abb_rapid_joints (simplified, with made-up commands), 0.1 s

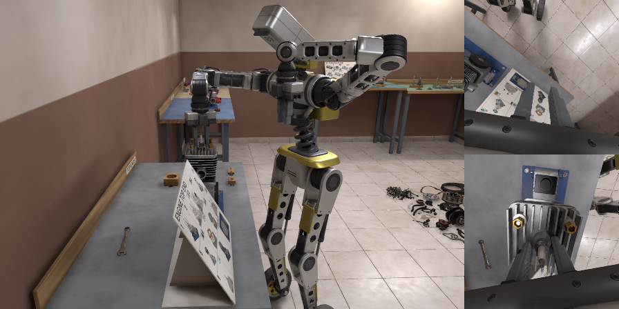R joints 95 19 -94 85 -85 89 164, 475 -50 1046, 0 0 -100, -99 15 0, 32. L joints -18 122 39 121 -55 88 -134, 330 270 1181, 0 0 -100, 0 100 0, 24. Torso joints 479. Base. Camera 1028 1144 1431, -48 -82 -32, -87 50 0
T_ROB_R: MoveAbsJ [95.5,19.4,-93.6,84.6,-84.6,88.9,163.7], v10, fine, tool0;
T_ROB_R: g_MoveTo 31.9;
T_ROB_L: MoveAbsJ [-18.3,122.5,38.9,120.9,-55.4,87.7,-133.8], v10, fine, tool0;
T_ROB_L: g_MoveTo 23.8;
Set_torso [479.4];
Set_base [0.0,0.0,0.0];

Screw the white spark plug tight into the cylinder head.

T_ROB_R: MoveAbsJ [95.4,19.3,-93.5,84.5,-84.6,89.0,162.2], v10, fine, tool0;
